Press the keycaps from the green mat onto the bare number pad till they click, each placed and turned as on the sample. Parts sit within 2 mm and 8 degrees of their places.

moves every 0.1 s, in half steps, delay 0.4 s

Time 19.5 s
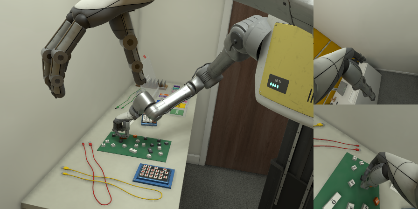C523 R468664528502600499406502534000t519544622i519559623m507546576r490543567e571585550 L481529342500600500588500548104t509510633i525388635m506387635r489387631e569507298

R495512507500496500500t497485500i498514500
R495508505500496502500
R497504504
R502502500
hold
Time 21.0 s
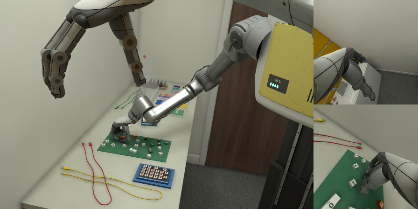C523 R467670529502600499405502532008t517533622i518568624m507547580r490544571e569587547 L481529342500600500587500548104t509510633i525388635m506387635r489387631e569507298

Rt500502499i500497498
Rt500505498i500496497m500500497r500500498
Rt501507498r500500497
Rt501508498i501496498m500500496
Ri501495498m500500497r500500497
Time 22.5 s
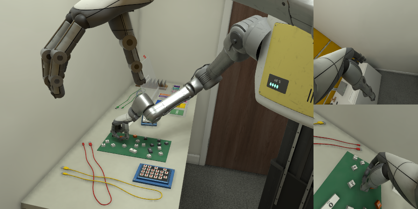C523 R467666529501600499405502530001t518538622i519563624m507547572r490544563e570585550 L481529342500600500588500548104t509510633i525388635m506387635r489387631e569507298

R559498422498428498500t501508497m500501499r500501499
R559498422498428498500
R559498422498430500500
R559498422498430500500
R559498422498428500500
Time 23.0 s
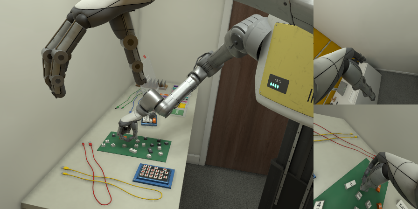C523 R478660513501600501401501483001t518538622i519563624m507548569r489545561e571571559 L481529342500600500587500548104t509510633i525388635m506387635r489387631e569507298

R558498421498428498500
R555498427498432498500
R552498435498438498500
R539500451498454498500
R525502469498470498500
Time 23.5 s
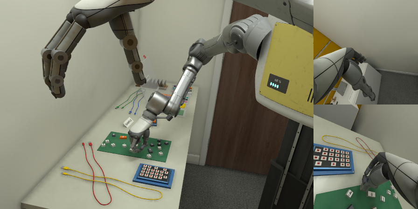C523 R493660493500600502431502428002t518538622i519563624m507549568r489546560e558558563 L481529342500600500587500548104t509510633i525388635m506387635r489387631e569507298

R514504486
R507502495500494500500
R504500499
hold
hold
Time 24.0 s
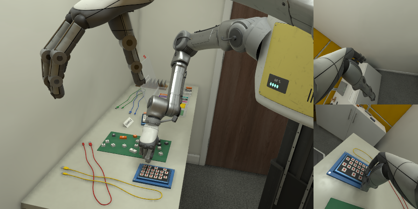C523 R504660478500600502471502404002t518538622i519563624m507549568r489546560e539550558 L481529342500600500588500548104t509510633i525388635m506387635r489387631e569507298

hold
R504502499497502494500
R508504499493502491500
R508504499495502493500
R508504499
R508502499
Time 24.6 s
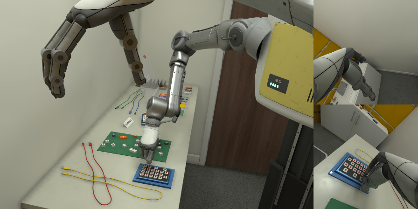C523 R505661478500600502474502403002t518538622i519563624m507549568r489546560e538550557 L481529342500600500587500548104t509510633i525388635m506387635r489387631e569507298

hold
hold
hold
R502502500502500502500
R502506500502498502500
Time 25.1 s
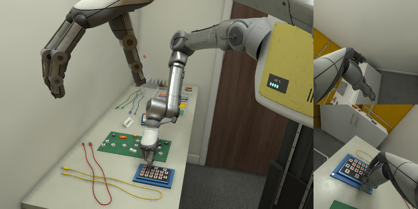C523 R506662477505600499473500404002t518538622i519563624m507549568r489546560e536550557 L481529342500600500588500548104t509510633i525388635m506387635r489387631e569507298

R502508500502498502500
R502506498
R504506499
R502506500
hold
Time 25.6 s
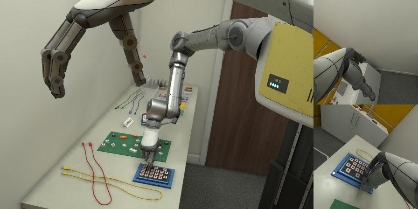C523 R506663478504600499474501404002t518538622i519563624m507549568r489546560e537551557 L481529342500600500587500548104t509510633i525388635m506387635r489387631e569507298

hold
hold
R504500503
hold
hold
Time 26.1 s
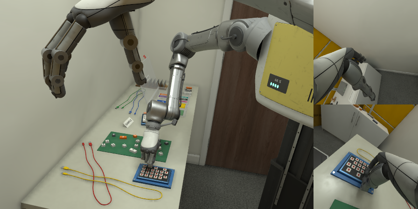C523 R506665477504600500474501404002t518538622i519563623m507549568r489546560e537552556 L481529342500600500587500548104t509510633i525388635m506387635r489387631e569507298

hold
R504502501
hold
R502500500
hold
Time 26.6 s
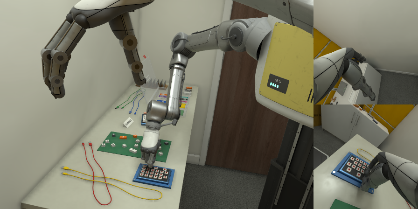C523 R506665477504600500474501404002t518538622i519563623m507549568r489546560e537552556 L481529342500600500587500548104t509510633i525388635m506387635r489387631e569507298

Rt501506498i501495499
Rt500502499i500498499
R500498500t500499500i500501500
R502496500
R502494500t500499500i500502500
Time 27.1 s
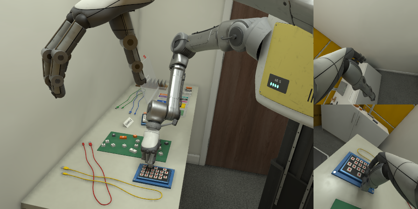C523 R507665478504600500474501404002t518538622i519563623m507549568r489546560e537552556 L481529342500600500587500548104t509510633i525388635m506387635r489387631e569507298

R499490494t499496500i499503500m500499504r500499503
R496488487498500502500t499495500i499505500m500499506r500498506
R491490479485500508500m500500506r500497507
R489494478474500514500m500500507r500498507
R494500487480500511500t500499500m500500506
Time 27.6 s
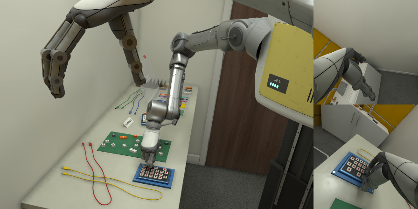C523 R506665478504600500474501404003t517537622i519564623m507549568r489546560e537552556 L481529342500600500588500548104t509510633i525388635m506387635r489387631e569507298

R499506496t500499500m500499505r500500503
R500514498498500502500
R502520498
R502520498
R504516499
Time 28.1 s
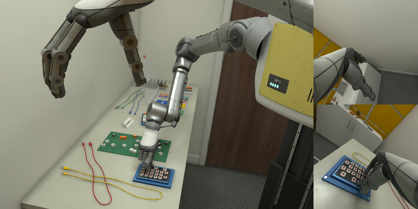C523 R504663473497599488474487404010t517533622i518570624m507548578r489543570e543557557 L481529342500600500587500548104t509510633i525388635m506387635r489387631e569507298

hold
Rt500499503
hold
Rt499498504
R504512499
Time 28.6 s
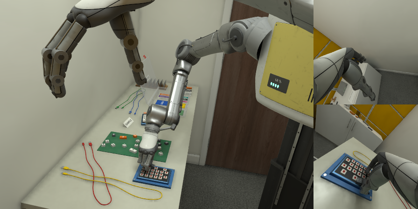C523 R503667473496599487474486404009t517533620i518570624m507547580r489543571e543560556 L482529342500600500588500548104t509510633i525388635m506387635r489387631e569507298

R504516499t499498504
R504520499t499498504
Rt499497505
hold
Rt499496506
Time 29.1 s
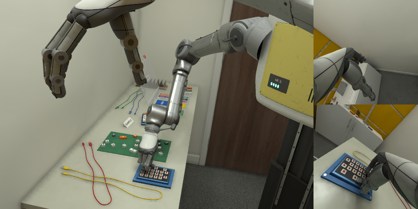C523 R503666473497599487474487404009t517533620i518570624m507547580r489543571e543560556 L481529342500600500588500548104t509510633i525388635m506387635r489387631e569507298

hold
hold
R504524499
R504528499t499495506
hold
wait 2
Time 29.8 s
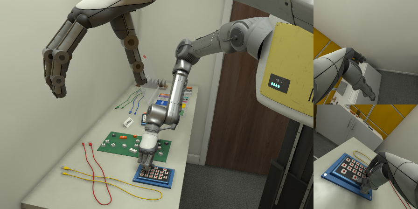C523 R503666473497599487474487404009t517533621i518570624m507547580r489543571e542559556 L482529342500600500588500548104t509510633i525388635m506387635r489387631e569507298

R504532499t498494506
R504536499
hold
Rt498493506
hold
hold
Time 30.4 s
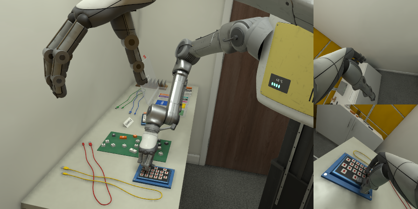C523 R503667473497599488474487404008t517534620i518570624m507547580r489543571e542559556 L482529342500600500588500548104t509510633i525388635m506387635r489387631e569507298

R504512499t498490507i500502500
R504492499
R504482499t498490506
R506478501500502502500t498491504
R515482506515502496500t500497500
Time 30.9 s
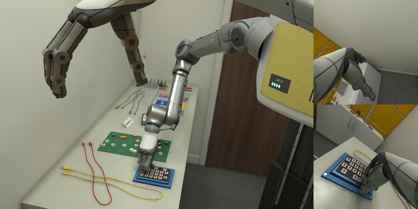C523 R503667473497599488474488404009t517533619i518570624m507547580r489543571e542560556 L482529341500600500587500548104t509510633i525388635m506387635r489387631e569507298

R523486509527502492500t501504497
R524492514523502495500t502506496
R524498514
R517500510
R507500505500500500500
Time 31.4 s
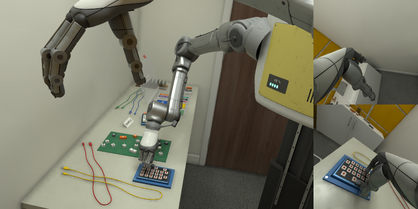C523 R504663474499600494473494404019t515524626i518572624m507547580r489543571e542556557 L481529342500600500587500548104t509510633i525388635m506387635r489387631e569507298

Rt500501500
hold
R502498498
hold
R506500497501500506500t500501500i500499500
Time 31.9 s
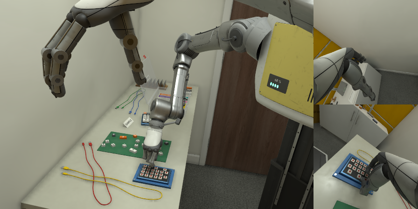C523 R508663477500600501472501404014t516529622i518572624m507547580r489543571e542553558 L481529342500600500587500548104t509510633i525388635m506387635r489387631e569507298

R510504497503498519500t500504499i500496499m500500499r500500499
R514506498504498529500t500501500i500499500m499500500r500500501
R514506500505498533500t500502500i500498500
R512508500505498535500t500500501i500500501m500500501
R510508497505498535500
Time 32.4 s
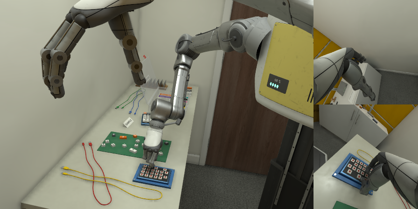C523 R508663477497600502473501404013t516530622i518571624m507547580r489543571e543554559 L481529342500600500588500548104t509510633i525388635m506387635r489387631e569507298

R508506499504498527500
R506502501
R504500501501500504500t500500499
R502500498
hold
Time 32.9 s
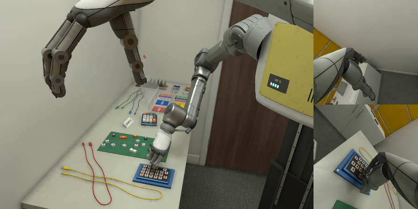C523 R510664477469595506475498403010t517532623i518570624m507547580r489543572e567569560 L481529342500600500587500548104t509510633i525388635m506387635r489387631e569507298

R500500500t501504500i501496499
R498504500i501494499
R496506501
R498506500t501504500i500495500
R500504500t501504500i500496500
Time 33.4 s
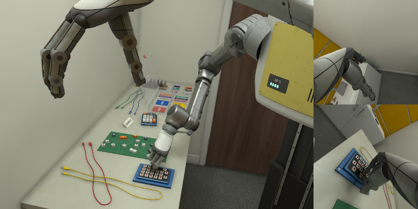C523 R510665477466594507475498403010t517532622i518570624m507547580r489543572e573572559 L481529342500600500588500548104t509510633i525388635m506387635r489387631e569507298

Rt501504500i500496500
Rt500501500i500499500
Rt500504499i501496498m500500499r500500498
Rt500507497i501493496m500500496r500500497
Rt500507497r500500497
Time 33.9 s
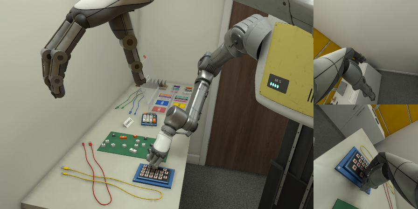C523 R509666477466594507475498403001t517537622i519563624m507547580r489543572e572573558 L481529342500600500587500548104t509510633i525388635m506387635r489387631e569507298

Rt501508497m500500496r500500497
Rt501508498i502492497m500500497r500500497
Rt501508498m500500497r500500497
R502496498i501492497m500500497r500501497
R502492500
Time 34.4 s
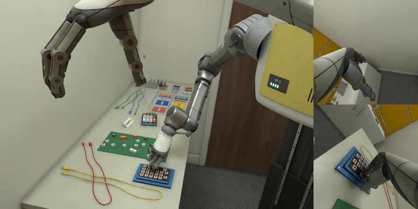C523 R509666477466594507475498403001t518538622i519563624m507547577r489543569e572573558 L481529342500600500587500548104t509510633i525388635m506387635r489387631e569507298

R502486500t501508497m500500497r500501497
R498482498499500494500
R494480497497502481500t501508497m500500497r500501497
R488482498496502471500
R482486497495502467500t501508497m500501498r500501498
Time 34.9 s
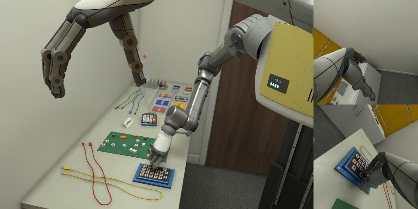C523 R509665477466594507475498403001t517538623i519562624m507547572r489544564e572572558 L481529342500600500588500548104t509510633i525388635m506387635r489387631e569507298

R482492497495500467500
R486498498495498467500
R490498503498500473500
hold
R502496500499500496500
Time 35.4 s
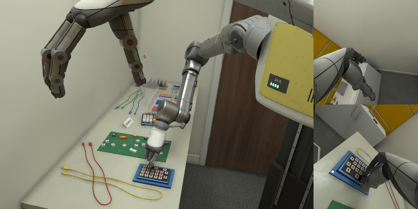C523 R506662476486599504473500404001t517538623i519563624m507548568r489546561e555561560 L481529342500600500587500548104t509510633i525388635m506387635r489387631e569507298

R504498499
hold
hold
hold
hold
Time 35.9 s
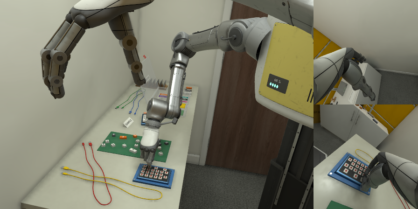C523 R505662476501600501474502404001t517538623i519563624m507548568r489546560e538552557 L481529342500600500588500548104t509510633i525388635m506387635r489387631e569507298

hold
R502500500
hold
R502498498
hold
R502498498500500498500
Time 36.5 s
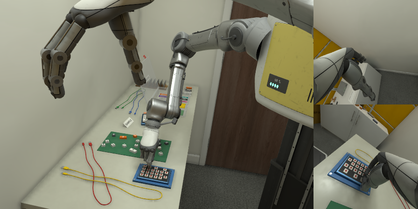C523 R505662476501600501474502403001t517538623i519563624m507548568r489546560e538552557 L481529342500600500588500548104t509510633i525388635m506387635r489387631e569507298

R502500500499504490500
R502502500500508484500
R502504500500506488500
R502506500
R504506501
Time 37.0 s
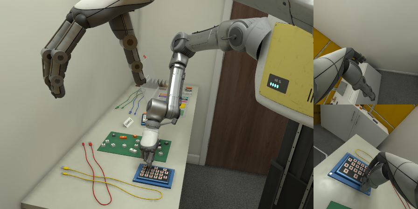C523 R505663476502600501474502404001t517538623i519563624m507548568r489546560e537552557 L481529342500600500587500548104t509510633i525388635m506387635r489387631e569507298

R504506499500500500500
hold
hold
hold
Rt500504498i501496498
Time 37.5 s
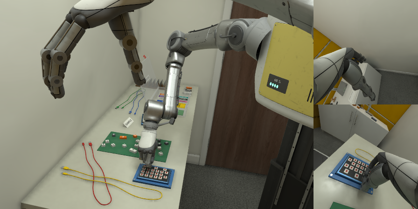C523 R505664477509600501471504404001t517538623i519563624m507548568r489546560e533550554 L481529342500600500588500548104t509510633i525388635m506387635r489387631e569507298

R502496500t500501500i500501500
R502494500t500499500
R502494498
R501490494t500498500i500502500m500500502r500499502
R498488488498500502500t499495500i499505500m500499506r500499506
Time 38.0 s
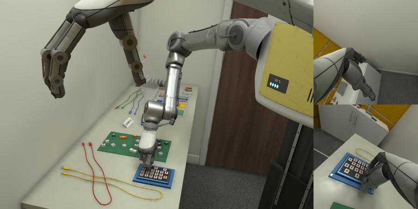C523 R505665476509600501471504405001t517538623i519562624m507548568r489546560e533551554 L481529342500600500587500548104t509510633i525388635m506387635r489387631e569507298

R493490479484500514500t499495499i499506499m500498508r500499506
R493496479472500526500m500499508r500499506
R497504492479502523500m499500506r500499505
R502508500r500499504
R502516500r500500503
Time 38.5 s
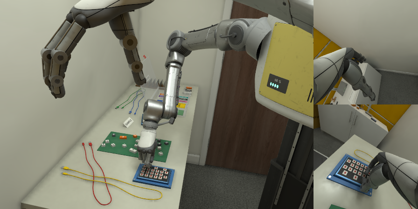C523 R504663475508600499471501404006t517534623i518566624m507547572r489545564e532550554 L481529342500600500587500548104t509510633i525388635m506387635r489387631e569507298

R500522498m500501501
R500522498500500500500
R502524500
R504522503t499498503
Rt499498505
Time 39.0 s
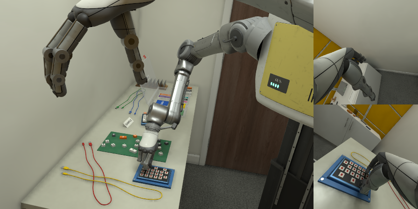C523 R502665472496599487471486405009t517533621i518570623m506546579r489543571e545560557 L482529342500600500588500548104t509510633i525388635m506387635r489387631e569507298

Rt499496505
Rt499495506
R502516498500500500500t498491506i500503500
R501496496515500496500t498490507
R501474496527502492500t498489506
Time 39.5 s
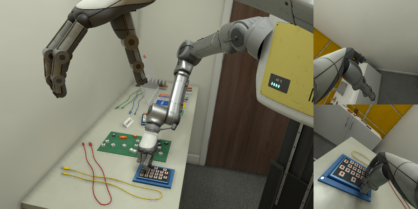C523 R502665472496599488471487405008t517535618i518570623m507547580r489544571e544561557 L482529342500600500588500548104t509510633i525388635m506387635r489387631e569507298

R500466512521510493500t498489504
R501470533508520497500t500498500
R503484565500536500500t501504497
R499494593500552502500
R497500611500564502500
